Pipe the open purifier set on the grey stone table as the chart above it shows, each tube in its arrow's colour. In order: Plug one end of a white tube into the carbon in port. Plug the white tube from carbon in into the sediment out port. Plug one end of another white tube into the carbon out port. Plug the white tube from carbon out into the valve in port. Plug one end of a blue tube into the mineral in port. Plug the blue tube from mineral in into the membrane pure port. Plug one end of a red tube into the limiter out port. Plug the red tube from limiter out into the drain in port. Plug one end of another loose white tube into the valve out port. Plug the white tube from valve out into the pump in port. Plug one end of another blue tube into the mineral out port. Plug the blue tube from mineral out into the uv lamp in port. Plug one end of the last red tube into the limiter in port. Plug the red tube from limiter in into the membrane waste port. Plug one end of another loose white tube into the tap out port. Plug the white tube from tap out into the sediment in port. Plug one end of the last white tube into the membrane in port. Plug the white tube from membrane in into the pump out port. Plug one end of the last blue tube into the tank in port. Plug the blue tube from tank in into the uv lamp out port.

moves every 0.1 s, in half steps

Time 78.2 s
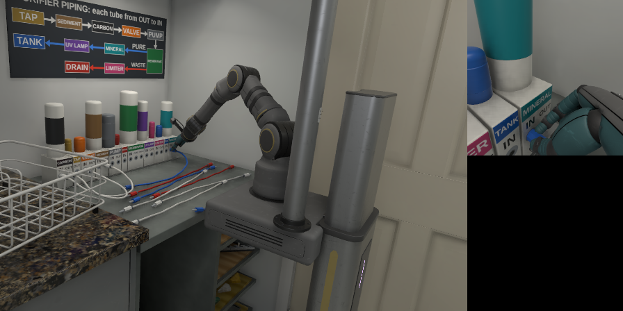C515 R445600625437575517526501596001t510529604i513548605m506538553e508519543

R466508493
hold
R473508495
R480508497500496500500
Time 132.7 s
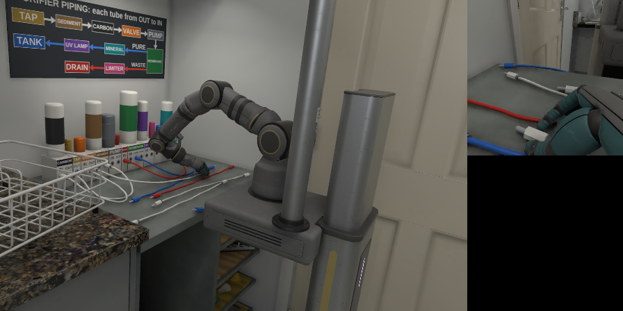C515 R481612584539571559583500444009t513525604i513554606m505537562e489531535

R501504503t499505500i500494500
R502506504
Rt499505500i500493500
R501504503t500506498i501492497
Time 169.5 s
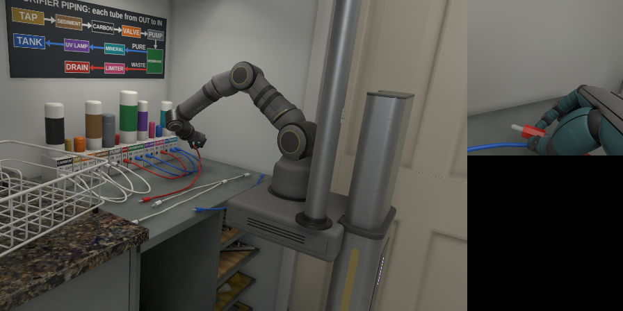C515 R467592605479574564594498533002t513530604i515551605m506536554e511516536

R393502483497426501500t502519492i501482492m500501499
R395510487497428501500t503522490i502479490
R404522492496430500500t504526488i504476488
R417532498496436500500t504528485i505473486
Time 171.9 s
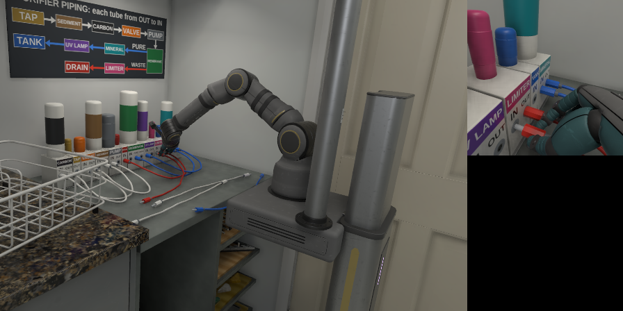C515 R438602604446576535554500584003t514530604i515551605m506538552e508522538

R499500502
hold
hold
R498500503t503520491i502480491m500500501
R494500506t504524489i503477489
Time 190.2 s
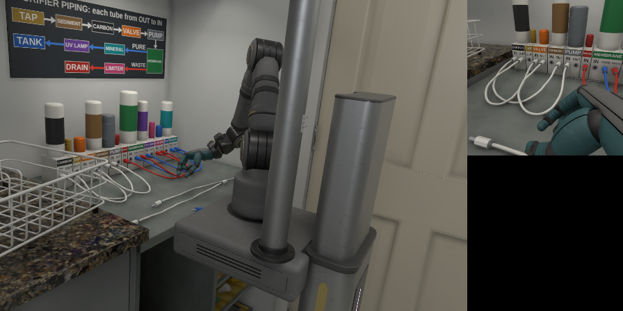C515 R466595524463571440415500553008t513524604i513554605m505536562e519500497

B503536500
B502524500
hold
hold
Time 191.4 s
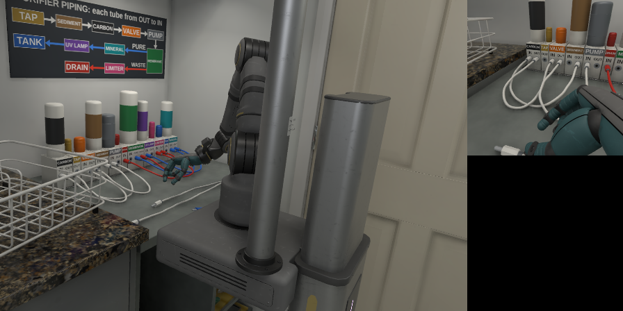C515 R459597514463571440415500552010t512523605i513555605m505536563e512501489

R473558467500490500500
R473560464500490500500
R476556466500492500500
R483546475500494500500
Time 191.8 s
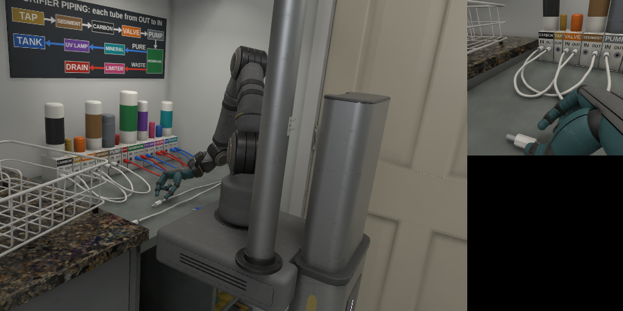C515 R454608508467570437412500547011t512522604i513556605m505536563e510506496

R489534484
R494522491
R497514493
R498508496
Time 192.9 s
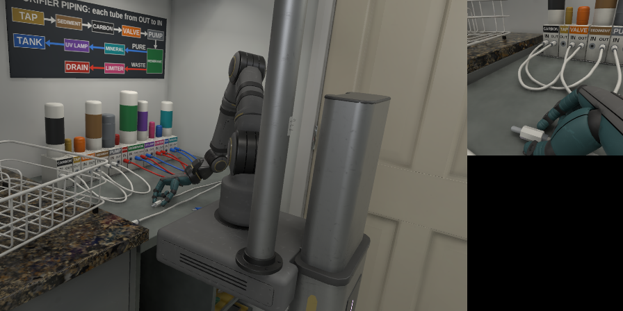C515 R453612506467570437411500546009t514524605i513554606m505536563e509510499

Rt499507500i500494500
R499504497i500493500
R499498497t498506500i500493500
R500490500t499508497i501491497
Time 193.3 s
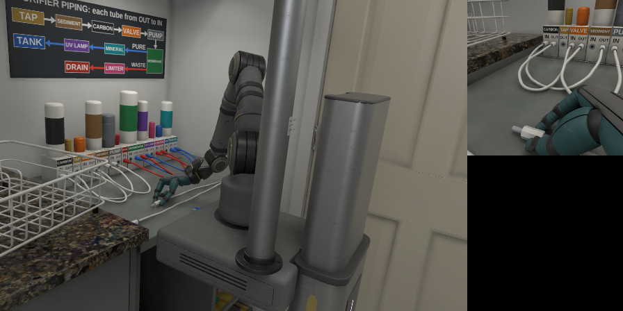C515 R453612506467570437411500546004t513528606i513551607m505536563e509509499

R494472501502504501500t502521491i504479490m500500498
R488454504502510504500t504531483i506470482m500500497
R469440509507524511500t503525489i504477489
R451434514507538519500t502517494i503484494m500500497
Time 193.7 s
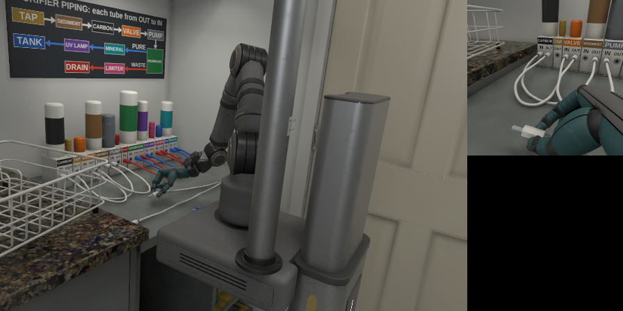C515 R450604507459571442416495554002t513529605i514550606m505536560e509505494

R432438519509552527500m500500497
R420448523506564532500t502519492i502482492
R410460527502570532500t503522491i503478490m500500497
R405470528495574530500t504525489i504475488
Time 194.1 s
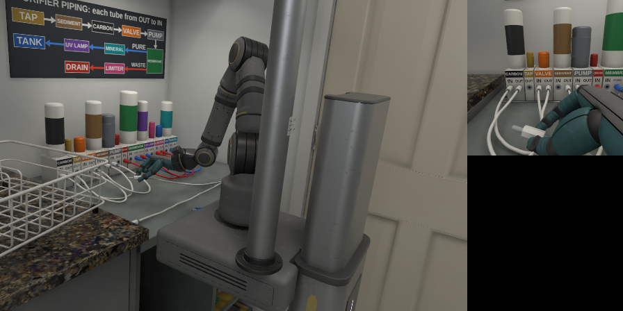C515 R435595512430562465443481580002t513529605i513550606m505537557e509501489

R402478529490574524500t504528486i505473485m500500497
R399486529482576517500t504531484i506470483
R397492530476576509500t505534481i507468480m500500498
R395498529469576500500m500501498
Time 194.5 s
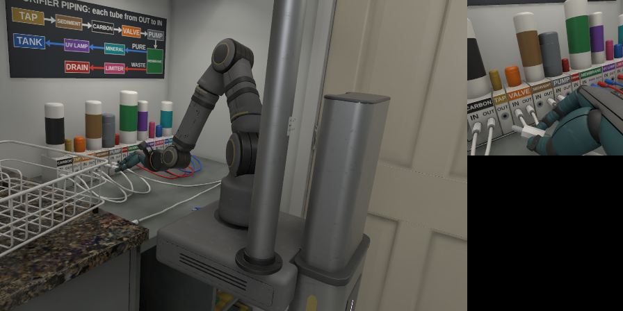C515 R417592518415553494485487598001t513530604i513550605m505537554e499504490

R393504528464576490500
R393510525462576481500e414524472
R400518521462574474500e413538481
R411528515461568471500
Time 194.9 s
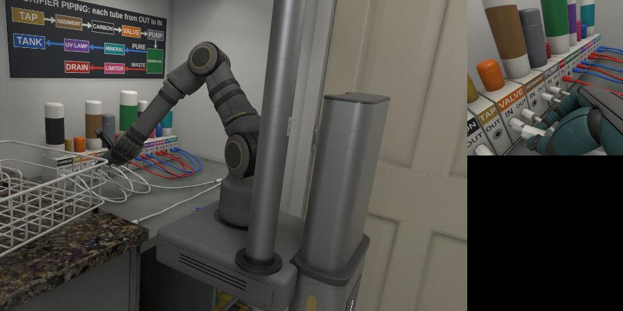C515 R401593523422561516524504597002t513530604i513550605m505538553e485507486

R431536509467556473500
R452540505474542477500
R474534505486526484500
R486522503494512491500t505531484i506470483
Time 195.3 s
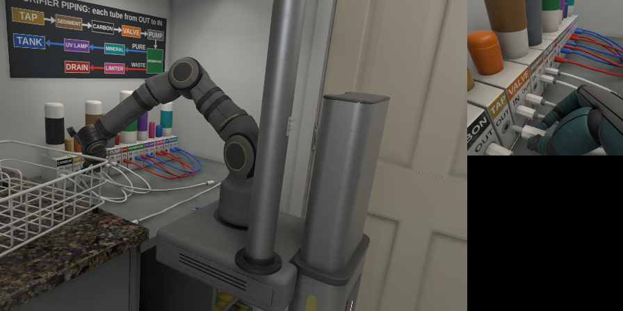C515 R392601525439575525552514584002t513530604i513550605m505538553e473518486

R496512502t504524489i505476489m500501499
Rt503517493i503484493
Rt503516494m500500499
hold
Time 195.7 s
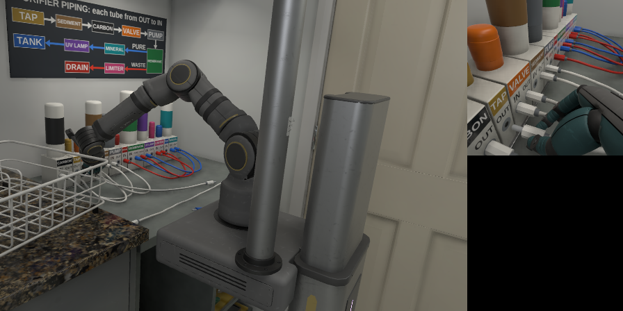C515 R391602525439575526552514584003t514530604i514551605m505538552e471520486

hold
hold
hold
hold
R496498502498504499500
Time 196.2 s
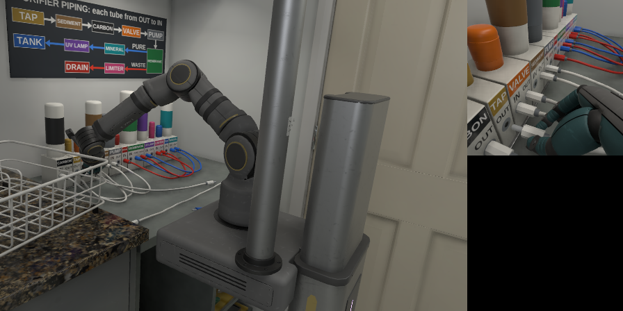C515 R391602525439575526552514584003t514529604i514550605m505538552e471520486

R492498505498506499500
R488498504
R489500507500504500500
R490500505
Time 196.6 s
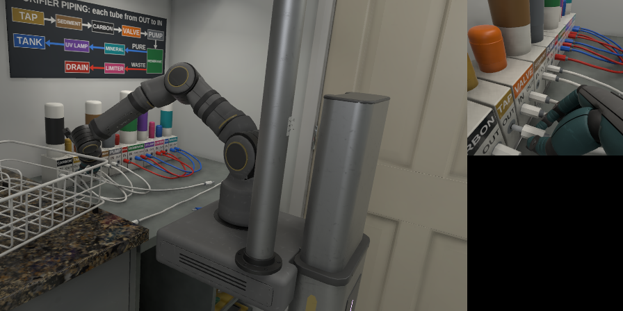C515 R390602526440576527555514582003t514529604i514550605m505538552e470521486

R491500506
hold
hold
hold
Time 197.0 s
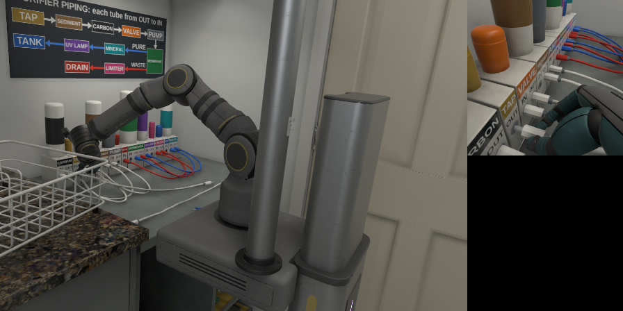C515 R389602526441576527555514582003t514529604i514550605m505538552e469522487

R496498502
R492498505500502500500
R489498507
R484500507t504520492i503480492m500500501
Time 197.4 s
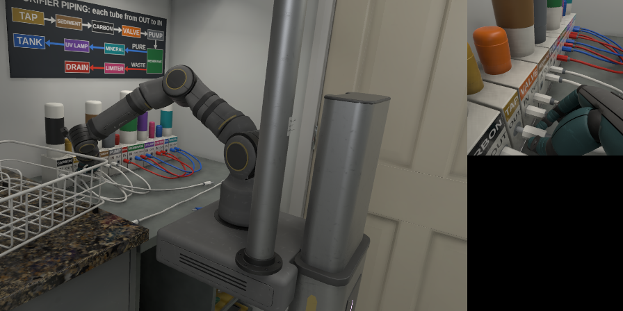C515 R388601527441576528556514582002t513529604i514551605m505538552e469523486

R481500507502500501500t505523490i504477489
R478500505501498503500t506526488i505474487
R478498505t506529486i506471485
R475498506t506531484i507468482
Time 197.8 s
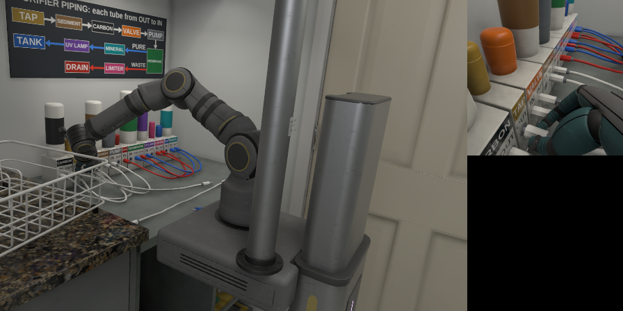C515 R386601527440575528556514582001t512531604i513551605m505538553e468525486

R472498504501498503500t505532482i508466480
R469498504501496503500
R470498503
R472498499501496503500
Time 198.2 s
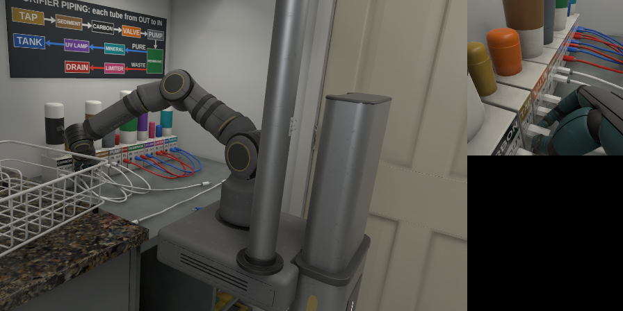C515 R384601528440575528556514582000t510534603i512554606m505538553e467526486

R472498499
R474496500
R480496502
R486498503t507527485
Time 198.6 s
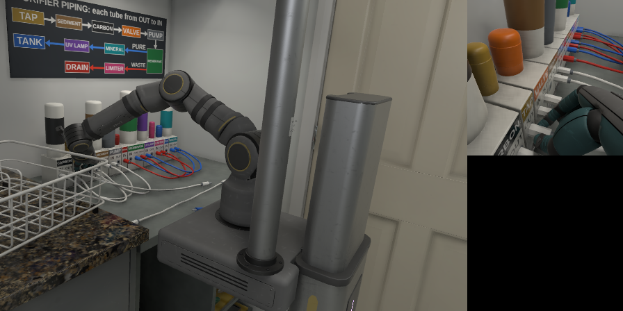C515 R384601528440575528556514582000t509535602i512555606m505538553e466527486

R493500503499498502500
R498500503500498500500
R501502506
R506502506500500500500
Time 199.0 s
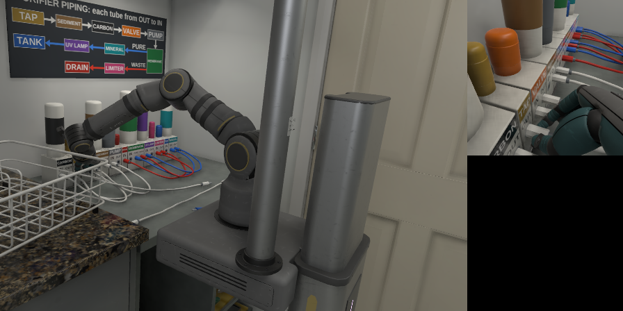C515 R385601528440575528556514582000t511533603i513553606m505538553e467525486

Rt507529483i508464480
Rt506531482
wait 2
R502500504t502517493i503481493
Rt501500500i500499500
Rt500499500i500501500
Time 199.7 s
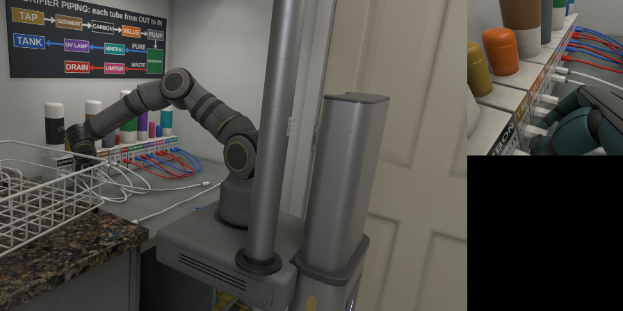C515 R385601528440575528556514581002t512531604i513552606m505538553e468525486

Rt500499500i500502500
R503496502t500499500i500503500
R506490501t500499500i500504500
R515478502499502497500t500498499i500504500
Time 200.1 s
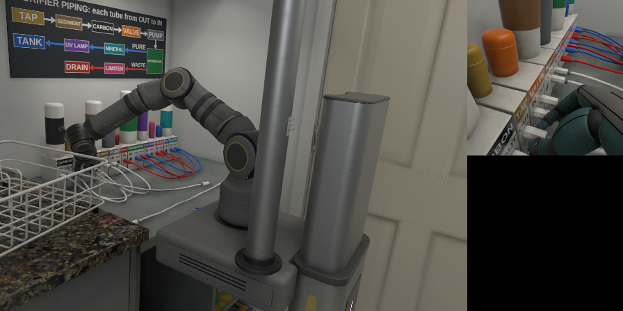C515 R386601528440575528556514582005t511528604i513554606m505538553e468524486

R528466501499504497500i499504500
R548458502499514497500
R567458506499524497500t501498500i500499500m500499502
R585462510500540493500t501498501i501497500m500498504
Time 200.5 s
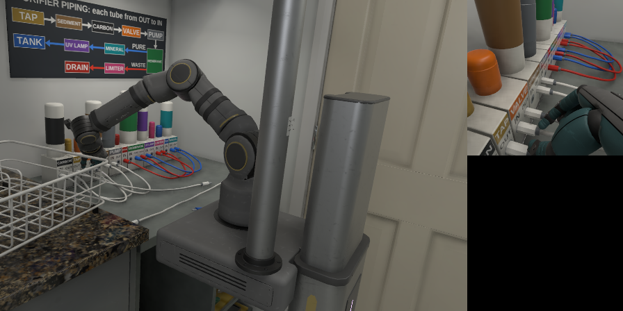C515 R393595529444576532562513577008t512527603i512557606m505538553e472518486

R597468515499552490500m500498505
R603476519500564488500m500500506
R608482522501570487500m500500504
R609488525501574487500m500500503
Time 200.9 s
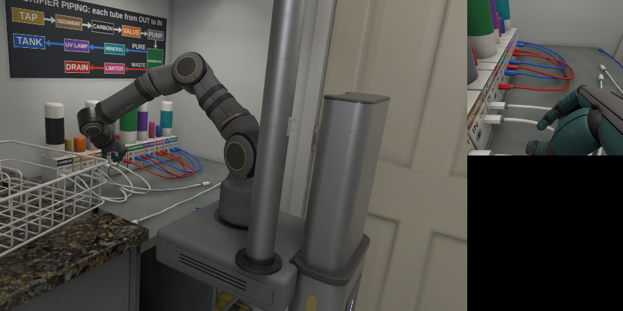C515 R408590531459578546582510557008t512525604i513555606m505536559e475514485

R609492525501576487500m500500502
R608496527503578488500m500500502
R607498529506578487500
R607502529507576488500m500501501
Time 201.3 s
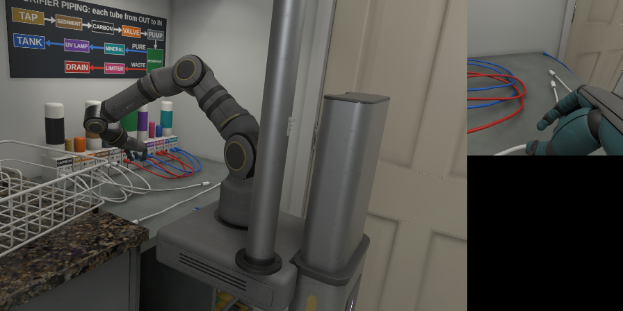C515 R430589537492580560600502510008t512525604i513555606m505536561e475516487

R609504530509576489500
R608506531510576492500
R605508532510576492500
R602510533510574495500
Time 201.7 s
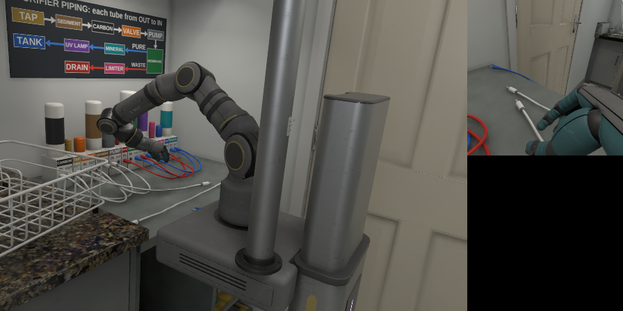C515 R450590542525576560594498465008t512525604i513555606m505537562e476521492

R599512531509572496500
R588514529508566498500
R579514525508558498500
R562514522506544499500
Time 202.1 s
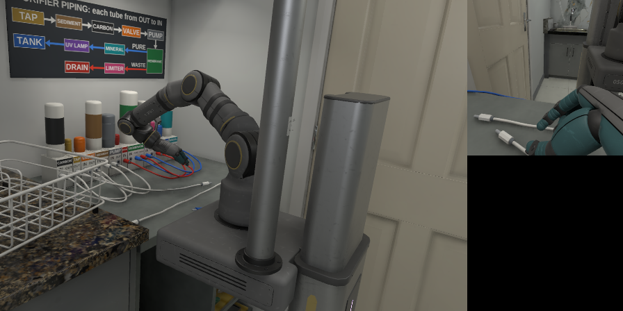C515 R467592547549572549572499430008t512525604i513555606m505537562e480526499

R549514516506532499500
R531514510503518499500
R517512506
R506508501
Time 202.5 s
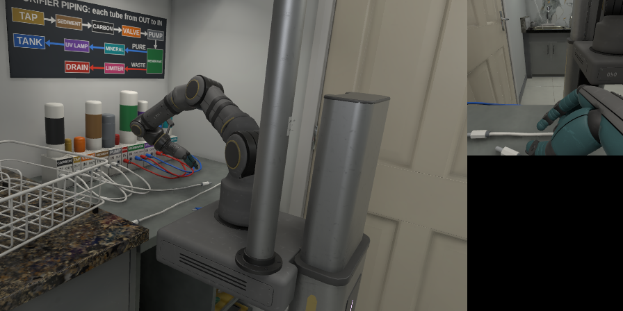C515 R474595549556571543561500421008t512525604i513555606m505537562e482528502

hold
R500500500
hold
hold
R509514505t500497500i499502499
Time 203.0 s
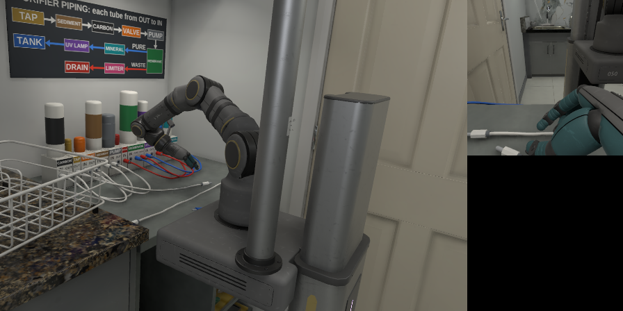C515 R474595549556571543561500421008t512525604i513555606m505537562e482528502

R516530512500502500500
R528548520
R533558523500504500500i500501500
R536562522
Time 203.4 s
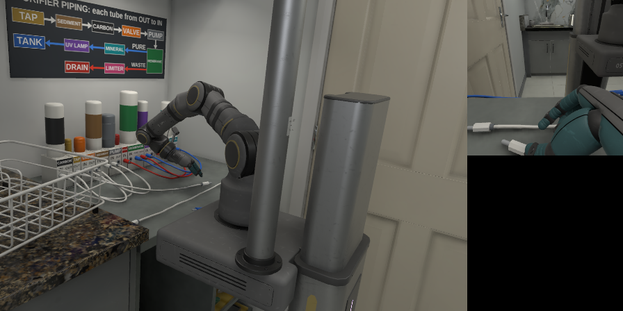C515 R478603552557571542559500420012t512522604i513556605m505537562e482532504

R534558521
R524544517
R514532511
R507522507
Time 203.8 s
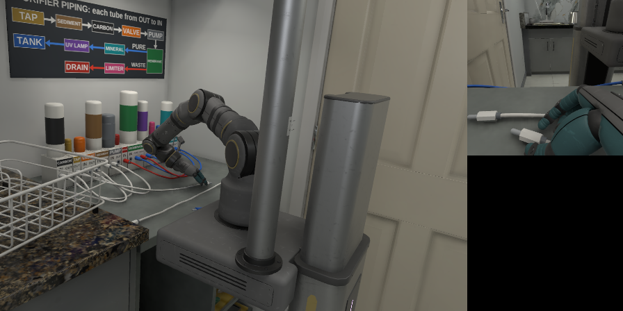C515 R482611555557571542559500419012t512522604i513556605m505537562e483538507

R505516503
R503508502
hold
hold
R503504502t500505500i500496500
